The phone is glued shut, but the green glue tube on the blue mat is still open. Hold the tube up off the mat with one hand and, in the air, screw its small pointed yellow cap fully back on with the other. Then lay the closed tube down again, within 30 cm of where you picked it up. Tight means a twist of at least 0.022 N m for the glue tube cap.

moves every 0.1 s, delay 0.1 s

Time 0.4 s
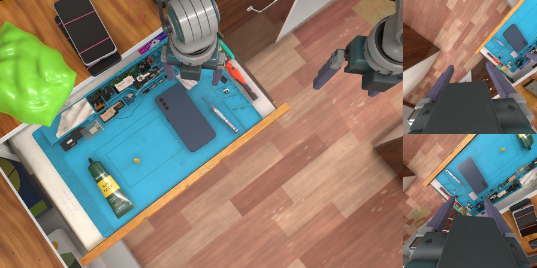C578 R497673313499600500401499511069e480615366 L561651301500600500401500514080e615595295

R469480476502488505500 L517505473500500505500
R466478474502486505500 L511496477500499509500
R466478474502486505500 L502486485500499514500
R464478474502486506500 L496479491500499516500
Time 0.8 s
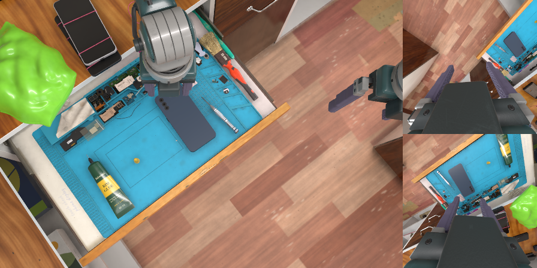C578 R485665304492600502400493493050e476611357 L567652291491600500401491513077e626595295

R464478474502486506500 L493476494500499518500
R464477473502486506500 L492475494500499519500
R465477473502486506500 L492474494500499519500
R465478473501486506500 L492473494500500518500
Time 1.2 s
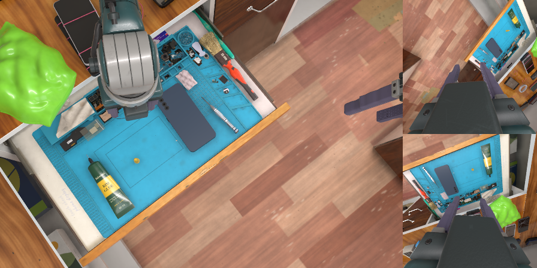C578 R470656293484599503405486474050e474605347 L564642288466594500407466511050e637595297

R465478473501486506500 L492474495501500518500
R465478473501485506500 L492474495501499519500
R466478473502485506500 L493474494500499518500
R466479474502486506500 L493474494500499518500
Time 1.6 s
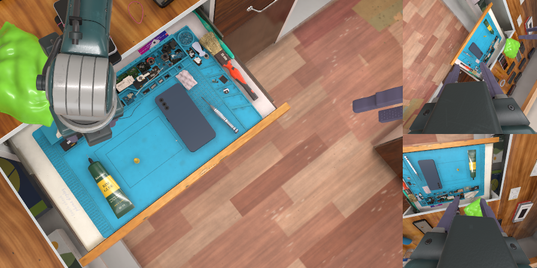C578 R456647282477597502413480455050e475598337 L561631286443582500418444510050e646595300

R473483478501489505500 L495479495500499514500
R481488485500493504500 L497485497500499510500
R490494492500496503500 L498492499500500505500
R496498496 L499497499
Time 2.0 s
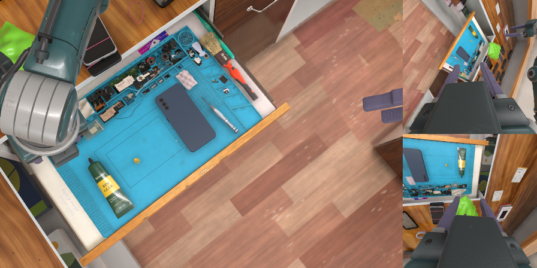C578 R446641275471596501421477443050e477591328 L559623285430571499429430510050e651595304

hold
hold
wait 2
R500503500 L500503500
R500507500e500507501 L500507500e502505500
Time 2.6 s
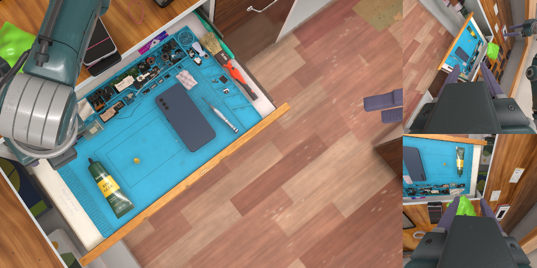C578 R445641274470595500422476442050e478591327 L559623284429571499430430510050e651595304

R500512500e500513500 L500512500e502510500
R500517500e499518500 L500517500e501516499
R500520500e500521500 L500521500e501521500
R500525500e500524501 L500525500e501524501
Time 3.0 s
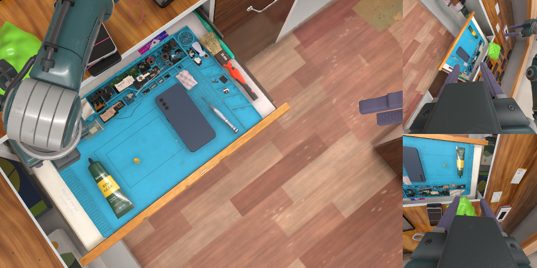C578 R445645274470596500422476442050e478595328 L559627284429571499430430510050e651599304

R500528500e501525501 L500528500e501526502
R500528500e500525501 L500527500e501525502
R500525500e500524501 L500525501e500524501
R500521500e500522500 L500521500e500522500
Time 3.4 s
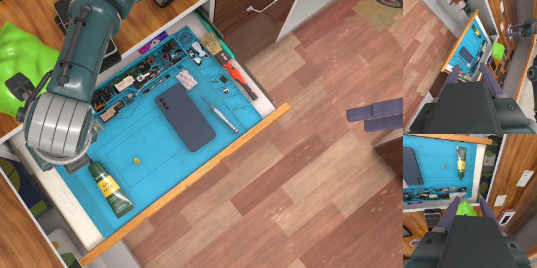C578 R445656275470596500422476442050e478605328 L559638284429571499430430510050e652609304

R500521500e500522500 L500522500e500522500
R500523500e500523500 L500523500e500522500
R500522500e500522500 L500522500e500522500
R500520500e500521500 L500520500e500521500
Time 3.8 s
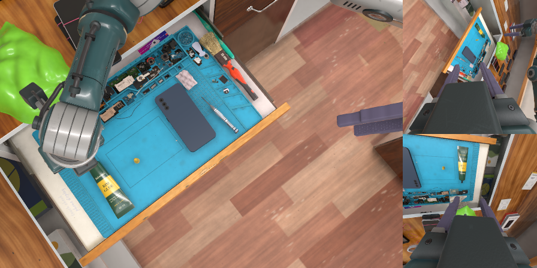C578 R445665275470596500422476443050e478614328 L559648284429571499430430510050e652619304

R500521499e500521500 L500521500e500521500
R500521499e500522500 L500521500e500522500
R500523500e500523500 L500522500e500523500
R500523500e500523501 L500523500e500523500
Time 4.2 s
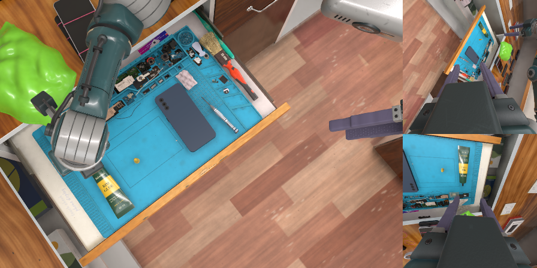C578 R445674274470595500422476443050e478623327 L559656284429571499430430510050e652627304

R500524500e500523501 L500524500e501523501
R500522500e499522501 L500522500e500522500
R500522500e500523501 L500522500e500523500
R499522500e500523500 L500523500e500523500
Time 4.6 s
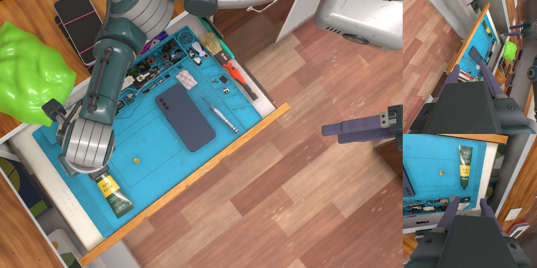C578 R446684274470596500422476443050e478632328 L559666284429571499430430510050e652637304

R500523500e500524500 L500523500e500523501
R500523500e500523501 L500523500e500523500
R500524500e500524501 L500523500e500523500
R500523500e500523501 L500523500e500523500
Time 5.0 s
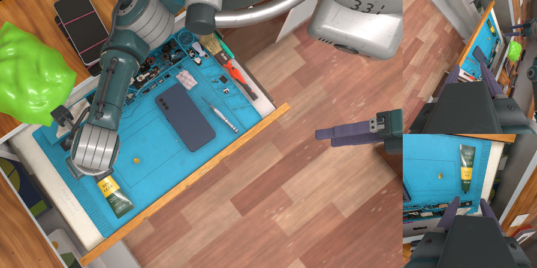C578 R445693274470596500422476443050e478642328 L559675284429571499430430510050e652646304

R500522500e500523500 L500522500e500522500
R500521500e499522500 L500521500e500522500
R500517500e499521500 L500517500e500521499
R500512500e499516500 L500512500e500516499
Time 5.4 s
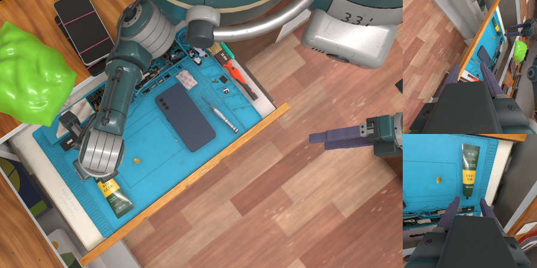C578 R445702274470596500422476442050e478651328 L559684284429571499430430510050e652655304

R500508500e500510500 L499508500
hold
hold
hold
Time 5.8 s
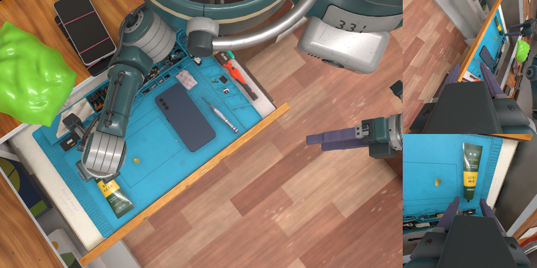C578 R445705275470595500422476443050e478656328 L559687284429571499430430510050e651660304

hold
R498507500500500500490
R496515501
R493524501500501500500
R492529502500502500500
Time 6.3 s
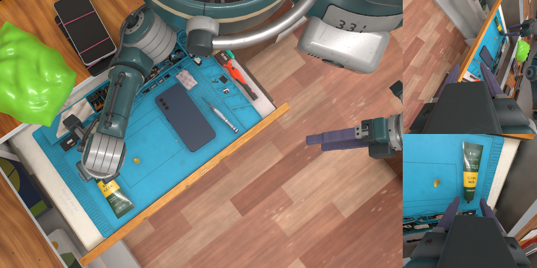C578 R445708275470596500422476443050e478656328 L559688284429571499430430510050e651660304

R493523501
R496514500
R498506500
hold
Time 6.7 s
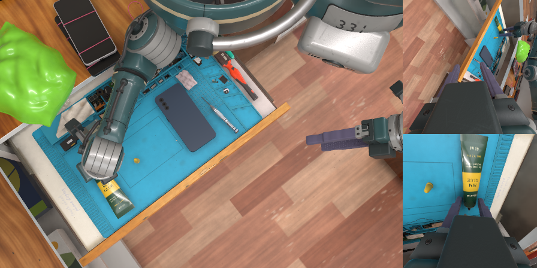C578 R442717275471596501421476444040e480658326 L559688284429571499430430510050e651660304

hold
R500500499500500500460
hold
hold
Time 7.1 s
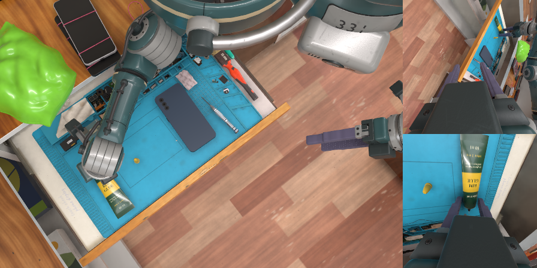C578 R442718275470596501421476444040e480658326 L559688284429571499430430510050e651660304

hold
R500500501
hold
hold
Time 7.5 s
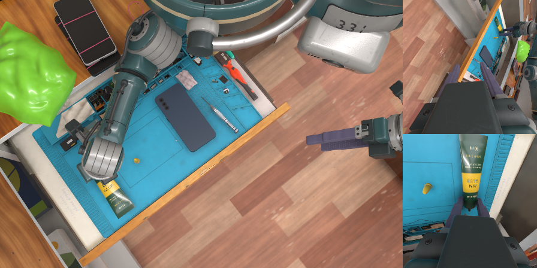C578 R442718275470596501421476444032e480658326 L559688284429571499430430510050e651660304

hold
R500495500
R500489500
R503479500499500499500
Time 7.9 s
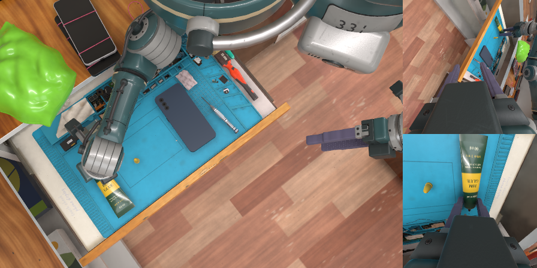C578 R442717275470596501421476444032e480658326 L559688284429571499430430510050e651660304

R508473501500502498500
R521476505500504495500
R535484507501506492500
R548492511501508489500
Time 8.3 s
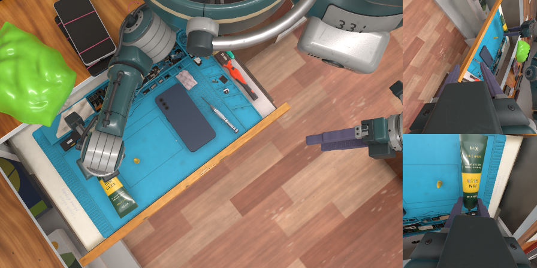C578 R448707276475597501418479447032e478657328 L559688284429571499430430510050e651660304

R556496512502510487500e499508506
R558498512502511487500e498505506
R558499512502511487500e496501506
R559498512501510486500e495499507
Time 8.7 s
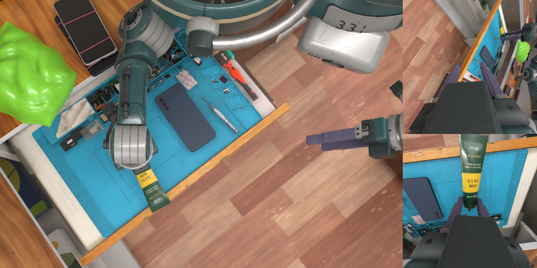C578 R470705280490599505409493458032e477659331 L559688284429571499430430510050e651660304

R559498512501510486500e495498506
R559498512502511486500e495496505
R560498512502511485500e495494504
R559497512502511485500e497497503
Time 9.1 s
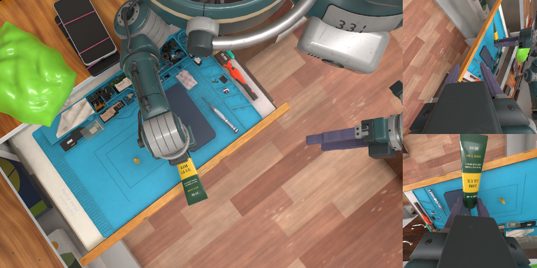C578 R493704285508599506405510472032e475659334 L559688284429571499430430510050e651660304

R560497511501511486500e501504501
R560497511501510486500
R560497511501510486500
R560496511502511486500
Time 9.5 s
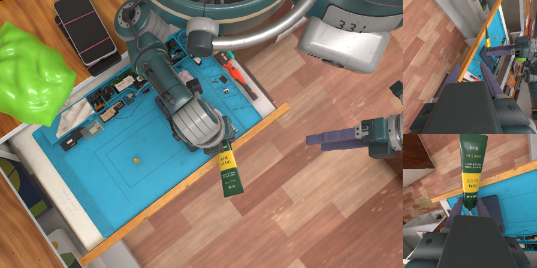C578 R517703290527596505405528485032e475660334 L559688284429571499430430510050e651660304

R559496510502511486500
R557496509501510486500
R553496509501509487500
R540497507501507490500
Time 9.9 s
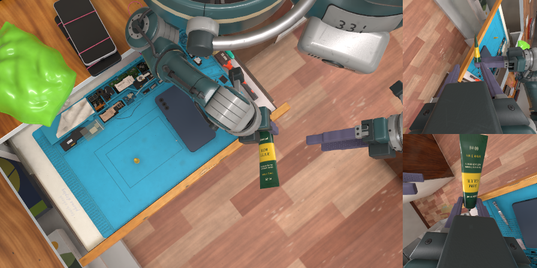C578 R539702294544590501410544499032e479666333 L559688284429571499430430510050e651660304

R526498504500505494500
R512499501
R504499501500501498500
hold
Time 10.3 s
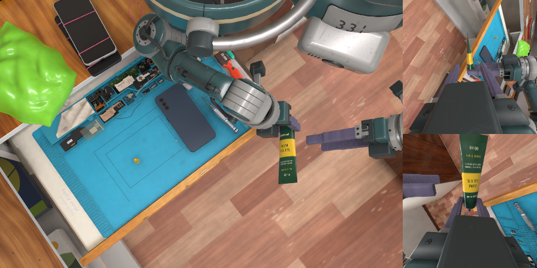C578 R549701295550586498414550504032e482669333 L559688284429571499430430510050e651660304

hold
R500500499
L498502500500500499493
L493507500500499497500
L484515501499499496500
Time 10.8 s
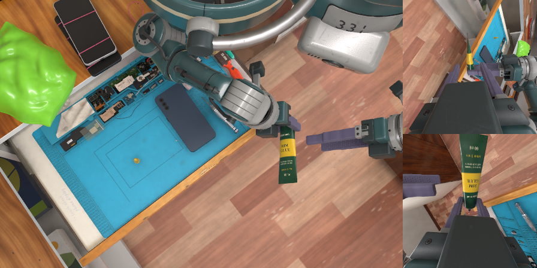C578 R549701295551586499414551505032e481669333 L558688284430571499429430510050e651660303

L475524501499499496500
L472529501499500497493
L474529500
L480522499
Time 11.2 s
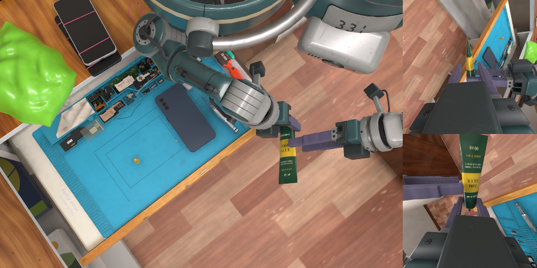C578 R549701295551586499414551505032e481669333 L550697285434575498426434510036e642664301

L488514499
L495507499
hold
hold
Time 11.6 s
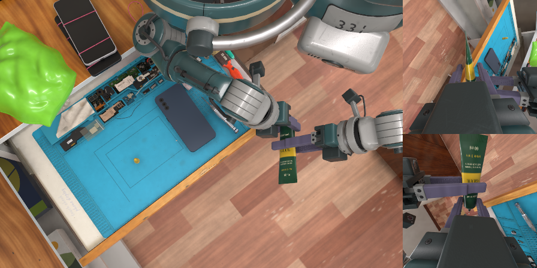C578 R549701295551586499414551505032e481669333 L544703285434575498425434510036e637667301

hold
L500500500500500500493
hold
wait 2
L500500500500500500493
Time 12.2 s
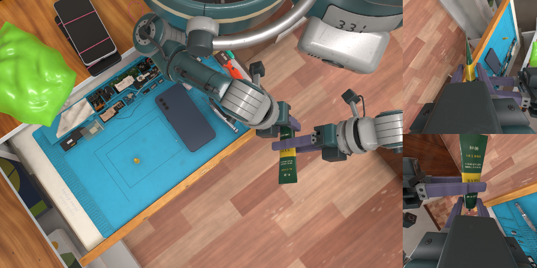C578 R549701295551586499414551505032e481669333 L544703285434575498425434510029e637667301

hold
L500500500500500500493
hold
hold
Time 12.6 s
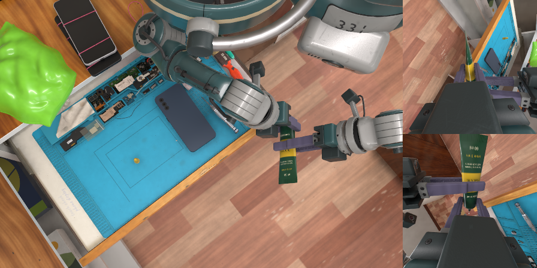C578 R549701295551586499414551505032e481669333 L544703285434575498425434510021e637667301

hold
L500500500500500500493
hold
hold
R500500500500500500512
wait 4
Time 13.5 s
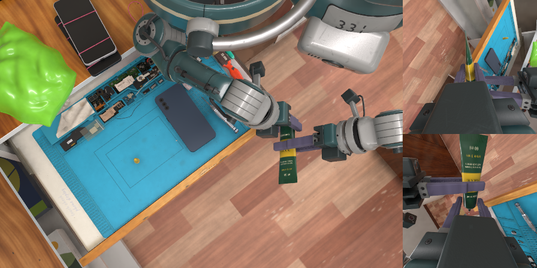C578 R549701295551586499414551505042e482669333 L544703285434575498425434510020e637667301

hold
R499498500
R497495500
R493490500
R488485500500499501500
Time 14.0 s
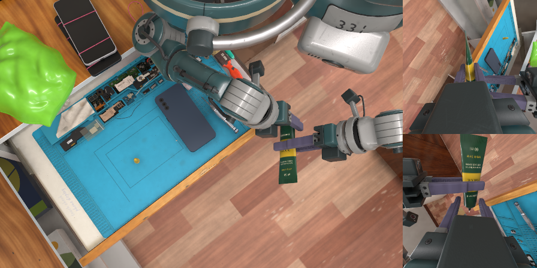C578 R548700295551586499414551505044e481669333 L544703285434575498425434510020e637667301

R482484499499497502485
R476488497498494503500
R470495496498491504500
R466499494498489506500
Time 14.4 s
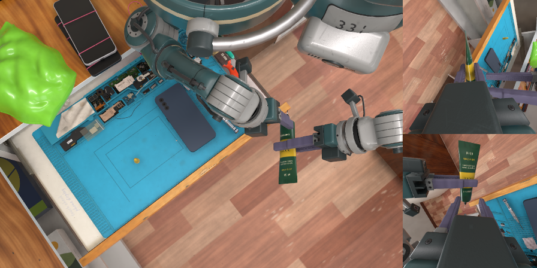C578 R540694295549587500413549499042e478665333 L544703285434575498425434510020e637667301

R464502494497488507500 L499499499500499500500
R464504493497488507500 L499499498501498500500
R464504493497488507500 L498497497504495500500
R464503493497488507500 L496496495507491501500
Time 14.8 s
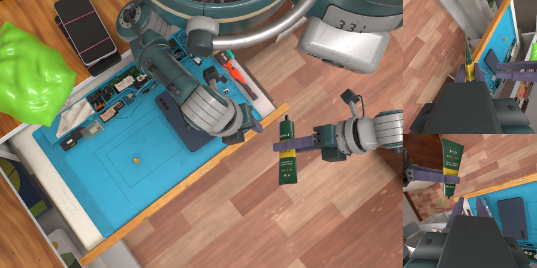C578 R526695292541591504410541483029e475661334 L544703284434575497425434508020e636667300

R463503493496488507500e493488503 L494495492510488501500
R464503493496488507500e492486504 L493494491511486501500
R463503493496488507500e494487502 L493493491511485501500
R464503493497488507500 L494493491511484502500
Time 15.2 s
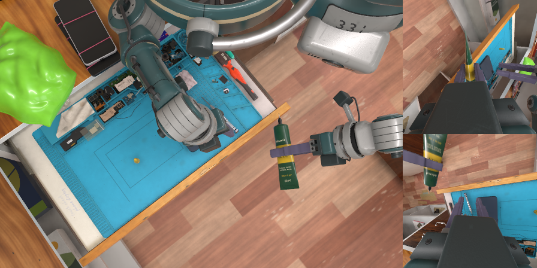C578 R511696289532595506412531465029e473656335 L541701281434575496426434486020e634667300

R464503493497488507500 L494494490512484502500
R464503493497488507500 L493494490512485502500
R463503493496488507500 L493493490512485501500
R463503492496488507500 L493493491511484501500
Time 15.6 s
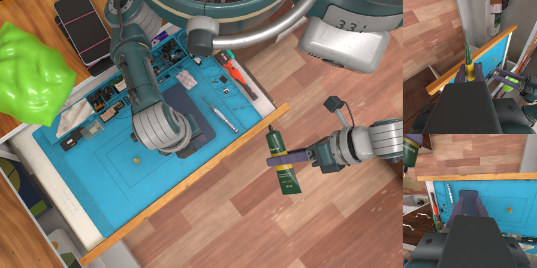C578 R496698287522597506417522449029e472653335 L539698277433574494434437459020e630667299

R464503492496488507500 L494494491511484501500
R465503492497488508500 L494494490511484502500
R464502492497488508500 L493494490512485502500
R464502492497487507500 L493494490512485502500
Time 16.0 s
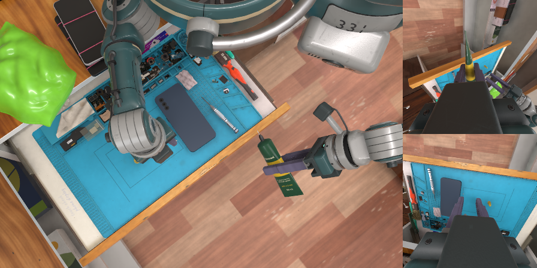C578 R481699284511599505425511435029e471651335 L536696273433574491447444436020e626667298

R464504492496488507500 L493493490512485502500
R468506493497489506500 L494493491511485501500
R475510494497491505500 L494494491511485501500e491494496
R484516496498494504500 L494494491511485501500
